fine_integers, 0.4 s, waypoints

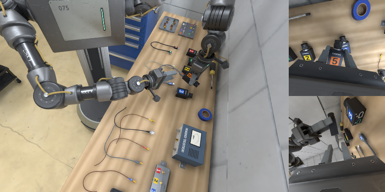R 392 345 100, -16 98 -11, -9 -13 -99, 28. L 443 444 94, 11 -1 -99, 48 -88 6, 43. Camera 768 15 609, -49 26 -83, 32 94 11
39229,34520,9959,-16876,-470,2043,2831,44315,44441,9424,30038,7721,1677,4347

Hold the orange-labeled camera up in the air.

39099,35265,9808,-16883,-452,2040,2831,44433,44130,9595,29951,7472,1687,3356
